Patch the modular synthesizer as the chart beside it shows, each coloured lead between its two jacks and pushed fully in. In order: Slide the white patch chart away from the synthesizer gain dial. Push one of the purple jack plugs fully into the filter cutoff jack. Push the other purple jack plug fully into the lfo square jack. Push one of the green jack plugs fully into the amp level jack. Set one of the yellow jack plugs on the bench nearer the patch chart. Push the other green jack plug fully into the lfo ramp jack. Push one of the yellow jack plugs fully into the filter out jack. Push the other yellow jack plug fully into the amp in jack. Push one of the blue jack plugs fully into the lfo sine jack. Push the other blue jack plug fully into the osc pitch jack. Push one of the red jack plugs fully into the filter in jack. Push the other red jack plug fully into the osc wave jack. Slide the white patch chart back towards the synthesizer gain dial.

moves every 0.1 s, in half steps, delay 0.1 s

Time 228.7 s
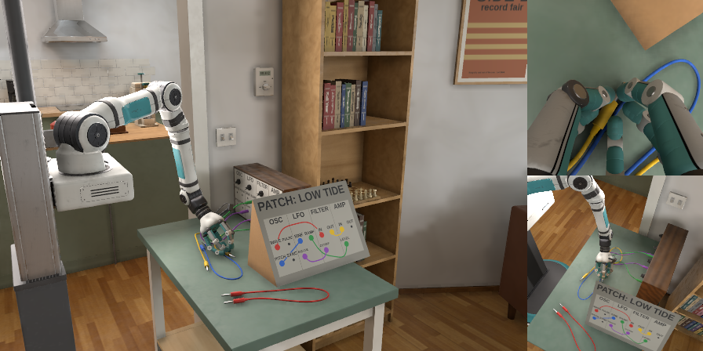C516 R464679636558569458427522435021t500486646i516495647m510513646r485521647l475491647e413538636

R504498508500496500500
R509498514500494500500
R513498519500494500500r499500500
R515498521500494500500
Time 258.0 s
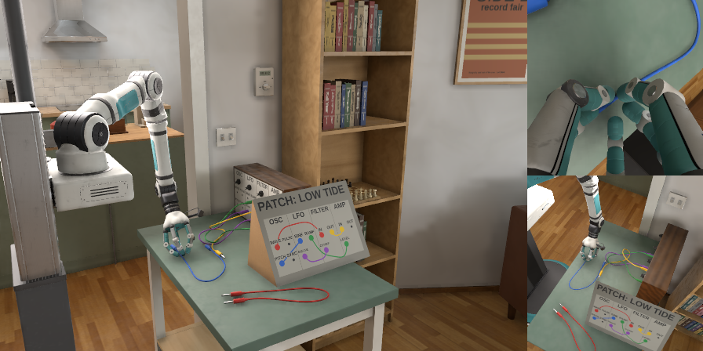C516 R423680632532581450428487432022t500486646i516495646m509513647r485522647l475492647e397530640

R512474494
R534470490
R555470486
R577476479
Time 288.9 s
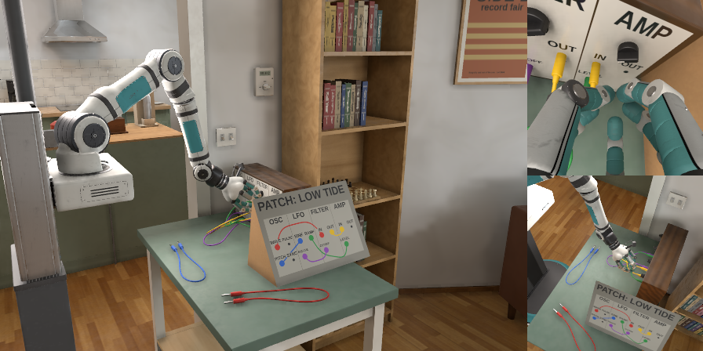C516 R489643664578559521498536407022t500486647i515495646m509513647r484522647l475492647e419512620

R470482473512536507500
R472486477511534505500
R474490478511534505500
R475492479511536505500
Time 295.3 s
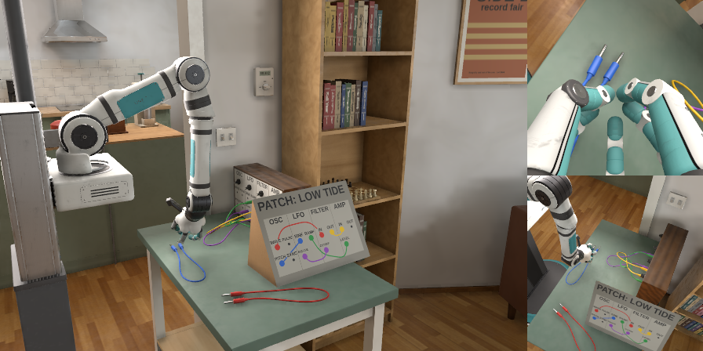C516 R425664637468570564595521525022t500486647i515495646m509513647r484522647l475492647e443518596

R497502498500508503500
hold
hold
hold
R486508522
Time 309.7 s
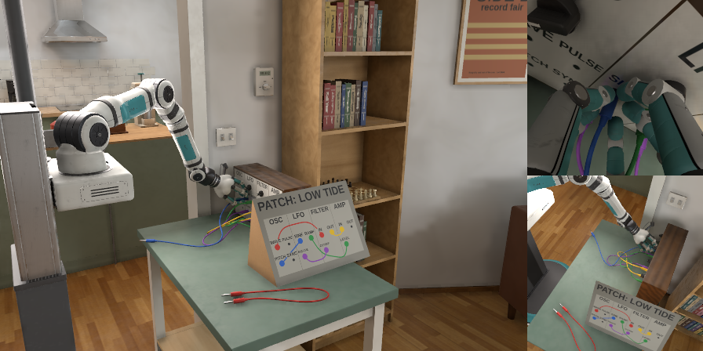C516 R475655719572556542533526409021t500486647i516495647m509513647r485521646l476492647e406536639

R474474491489490505500
R461464486484484508500
R453464483480480510500
R454468481479476512500
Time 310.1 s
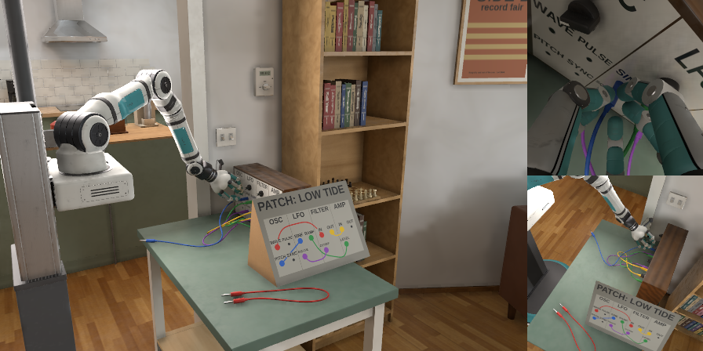C516 R467649717564564543542518411021t500486647i516495647m509513647r485521646l475492647e404525636

R457474481479474512500
R461480482480472510500
R465488484482470511500
R467494484482470511500
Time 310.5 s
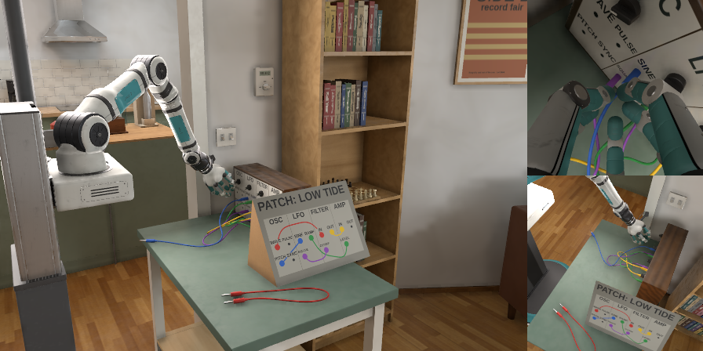C516 R459645714551574544557509418021t500486647i516495647m509513647r485521646l475492647e403517632

R467498484485470511500
R469500482487468511500
R471504482487468511500
R474508481487468511500
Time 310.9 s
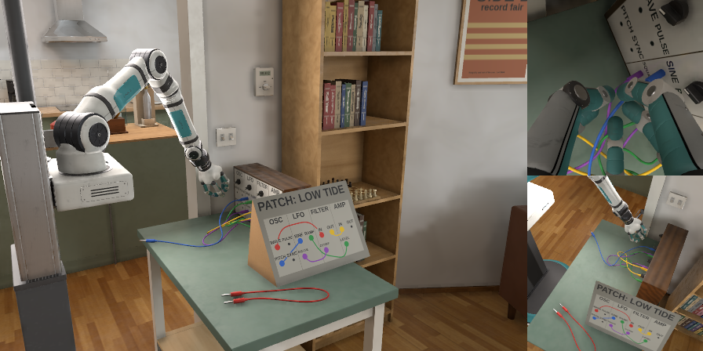C516 R451646711535582545574505433021t500486647i516495647m509513647r485521646l475492647e404512629

R473512480489466509500
R473514476490466510500
R474514474492466511500
R473514476495466511500
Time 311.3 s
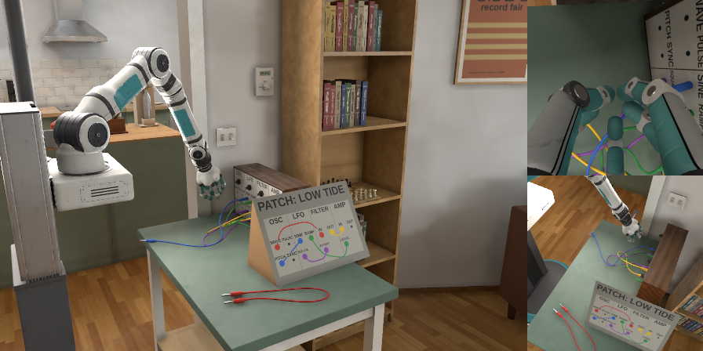C516 R445649707517588544588506453021t500486647i516495647m509513647r485521646l475492647e406510627

R473516476496466509500
R474520474496466509500
R473520473497466510500
R473520473500466510500
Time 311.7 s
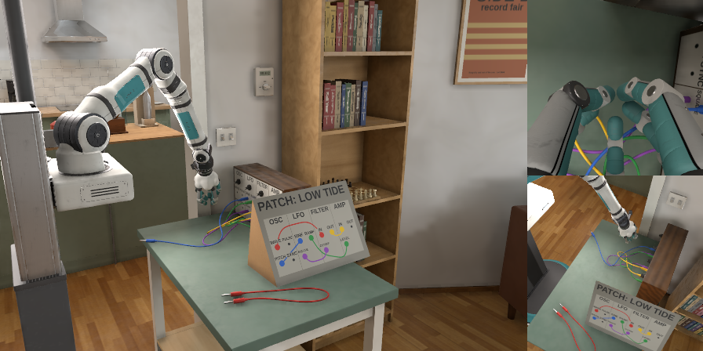C516 R439653702500590543597511477021t500486647i516495647m509513647r485521646l475492647e410511626

R473520473501464508500
R471522472501464508500
R471522472501466508500
R471522469503466510500
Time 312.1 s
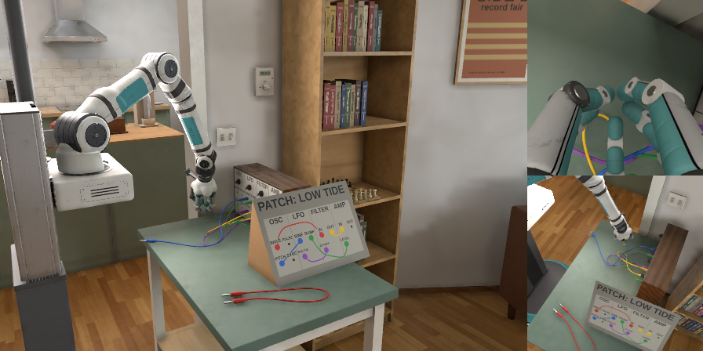C516 R432658696483590541598518503021t500486647i516495647m509513647r485521646l475492647e414515625

R471520469505466511500
R471520469506466509500
R469518468507466508500
R469516465506466509500
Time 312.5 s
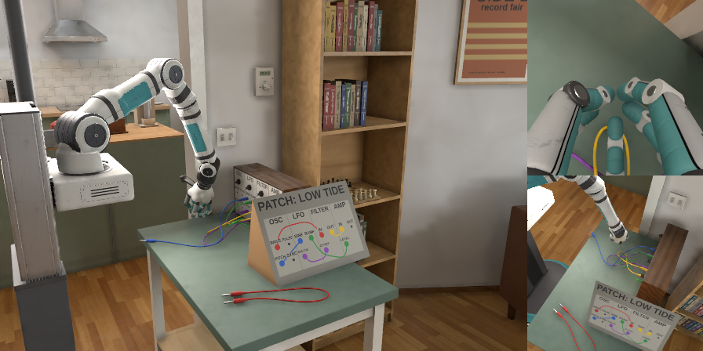C516 R426663690467587537593523529021t500486647i516495647m509513647r485521646l475492647e418519626

R469514465506466509500
R469512465509466509500
R468510466509466509500
R469506468509466509500
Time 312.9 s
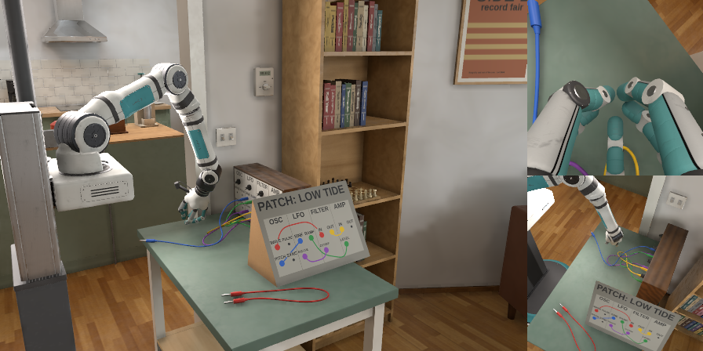C516 R418666683452582531581527553021t500486647i516495647m509513647r485521646l475492647e421523626

R469502465510466507500
R469498465510466507500
R469494468509466509500
R469494468509466509500
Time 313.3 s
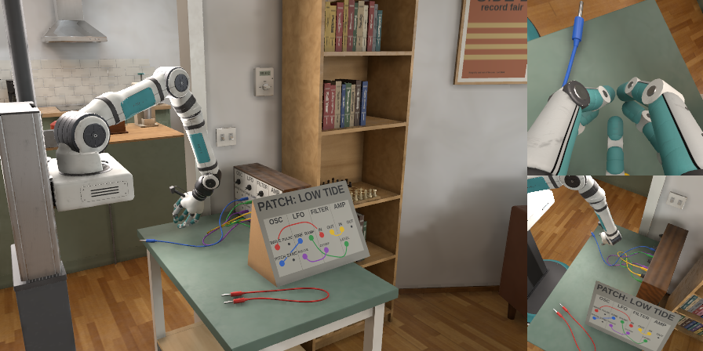C516 R411667675441577523563526573021t500486647i516495647m509513647r485521646l475492647e422526626

R470492466511466508500
R470492466510468507500
R474490471507472508500
R479492477507478508500
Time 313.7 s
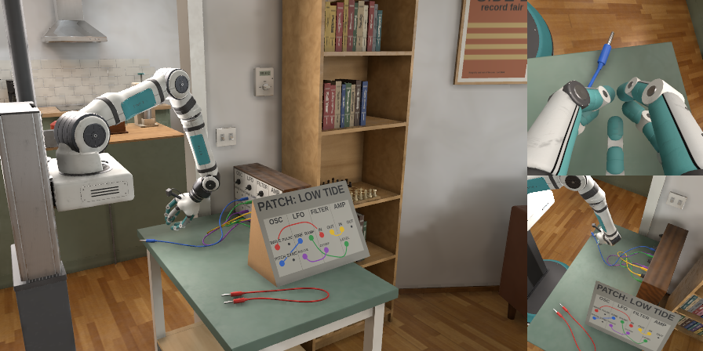C516 R405665668432572512541524588021t500486647i516495647m509513647r485521646l475492647e422527626

R485494484505484506500
R489496487503490502500
hold
R500498497500498500500
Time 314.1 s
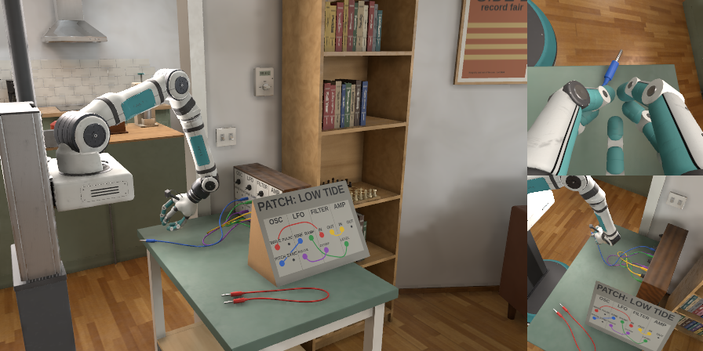C516 R402664665429570507531522593021t500486647i516495647m509513647r485521646l475492647e422528627

hold
R498498499
R484504501
R463514503
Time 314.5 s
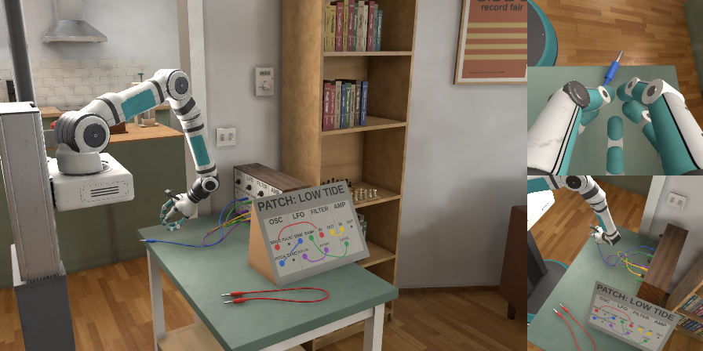C516 R402665665429570507530522593021t500486647i516495647m509513647r485521646l475492647e422528627

R446526503
R435536504
R438540504
R453538503
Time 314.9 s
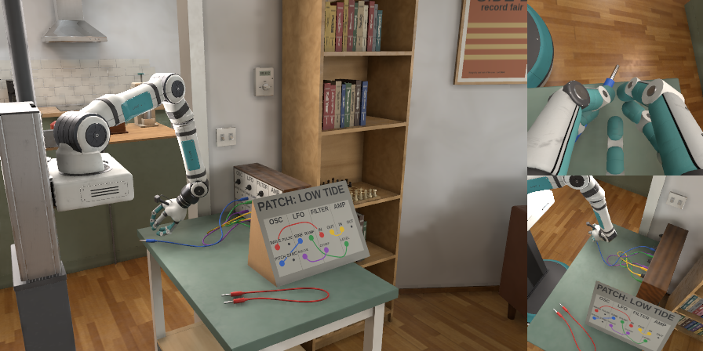C516 R389671667428570507530522593021t500486647i516495647m509513647r485521646l475492647e417531632

R470534500
R481530499
R488522499
R496516499
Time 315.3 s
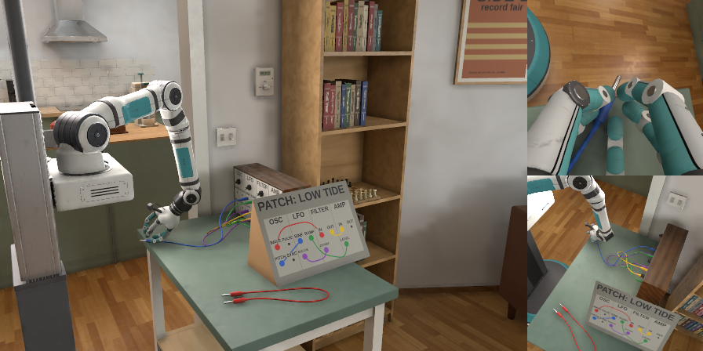C516 R383679667428570507530522593021t500486647i516495647m509513647r485521646l475492647e414538635

R498510499
R500504497
Rr497502502l496502501
Rr495503502l494503501
R498500496499500502500t500498500i499500500r498501501l496502501
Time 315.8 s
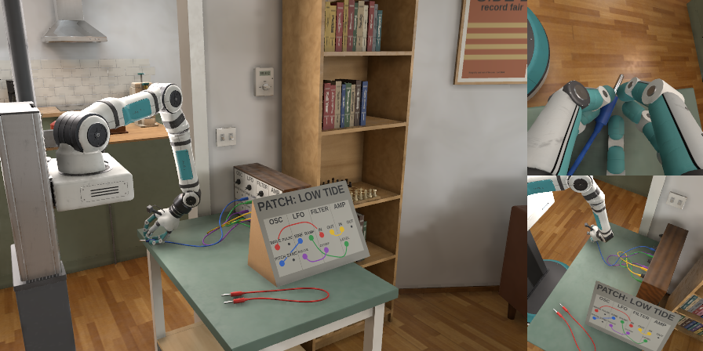C516 R383681667429570507530522593020t500486647i516495647m509513647r487520646l477491646e413540636

R498502496r500498501l502502501
R500504497r502496501l506503501
R498506496l503502501
Rr501496500l499501500
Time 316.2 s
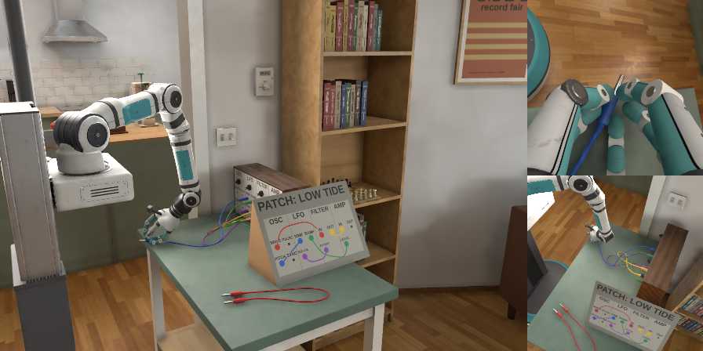C516 R383681667428569506530523593019t500484647i515495647m509513647r489518646l481492647e414541636

R497504498r501495500
R497504498r500494500l503503500
R498504496l503504501
Rr498495500l503506502
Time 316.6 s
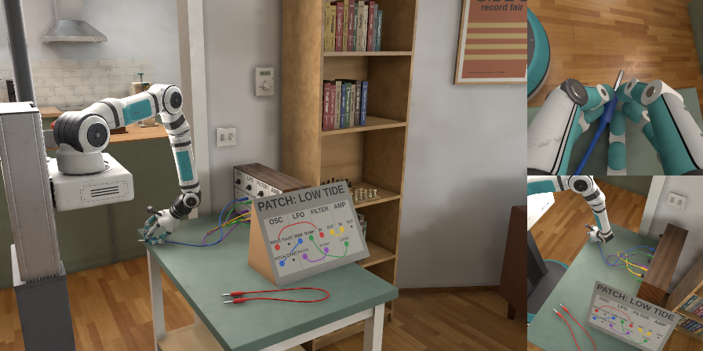C516 R383682667428569506530523593017t500484647i515495647m509513647r492516647l483491645e414541636

Rr497495500l502506501
hold
Rr496494500l500507500
R498498499500502500500r495494499l500508499
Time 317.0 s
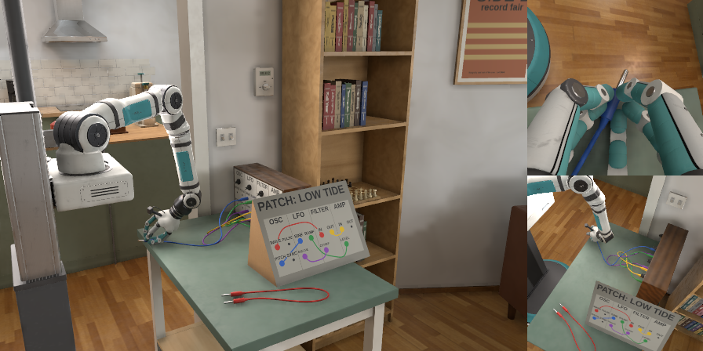C516 R383682667428569506530523593016t500484647i515495647m509513647r494515647l486491647e414541636

R499492502499504502500r495493499
R499484504498508506500r494493499l500509499
R502478507497512508500r495492498l501509498
R504474508496518509500r496491497l502510497
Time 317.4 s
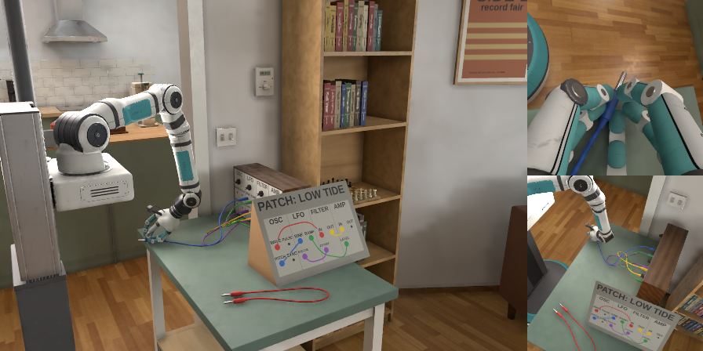C516 R383680668427568508533524591017t500484647i515495647m509513647r491516648l484492649e414541636

R505470514495524511500r497490496l503510496
R507472520492528511500r497489496
R510476527491532513500r498488496l505510496
R510484530489534512500r498488495l505510495
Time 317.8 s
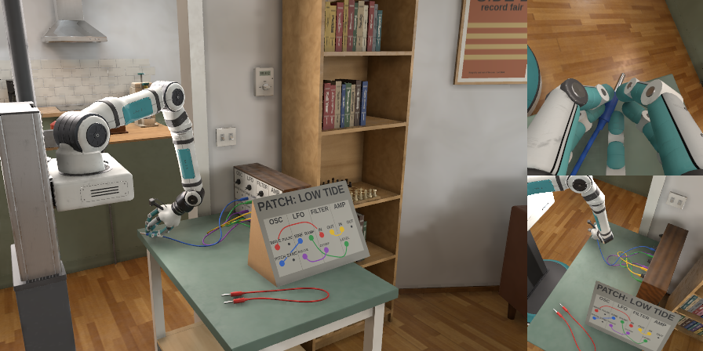C516 R384675672425563518546531583018t500484647i515495647m509513647r489517648l482493648e416538634

R514490532489534509500r499487495l506511495
R517492535488534506500
R518492536489534505500r499486495l507511495
R521492535488536503500
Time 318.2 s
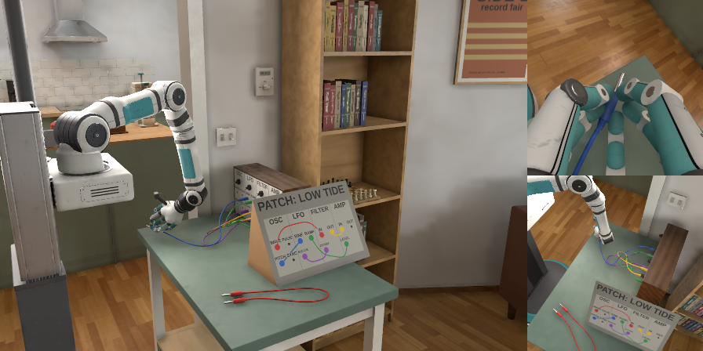C516 R387672680426560531562542566018t500484647i515495647m509513647r490516648l482493648e417538633

R523492537488536503500r499485494l507512494
R524490538488534503500l508512494
R524488538486534502500r499484494l508513494
R527488537484534501500l508513494
